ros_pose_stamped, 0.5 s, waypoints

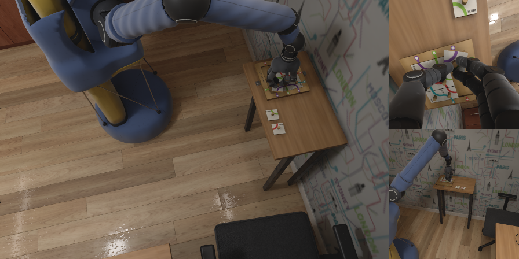R 613 -674 855, 0 -1 -100, -83 55 -1, 1, tips 0 -13 176, 15 12 179, -15 8 176. Base. Camera 6 -1180 1994, 14 38 -91, 89 -45 -5
pose: {position: {x: 0.6131, y: -0.6736, z: 0.8551}, orientation: {x: 0.472, y: -0.882, z: 0.005, w: 0.001}}
gripper: {position: 0.0008}
thumb: {thumb_x: 0.0000, thumb_y: -0.0131, thumb_z: 0.1764}
index: {index_x: 0.0152, index_y: 0.0124, index_z: 0.1786}
middle: {middle_x: -0.0152, middle_y: 0.0080, middle_z: 0.1764}
base: {forward: 0.0000, left: 0.0000, turn_left: 0.000}

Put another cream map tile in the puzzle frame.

pose: {position: {x: 0.6158, y: -0.6524, z: 0.8352}, orientation: {x: 0.611, y: -0.792, z: 0.003, w: -0.003}}
gripper: {position: 0.0000}
thumb: {thumb_x: 0.0000, thumb_y: -0.0088, thumb_z: 0.1746}
index: {index_x: 0.0152, index_y: 0.0065, index_z: 0.1765}
middle: {middle_x: -0.0152, middle_y: 0.0081, middle_z: 0.1764}
base: {forward: 0.0001, left: 0.0000, turn_left: 0.000}
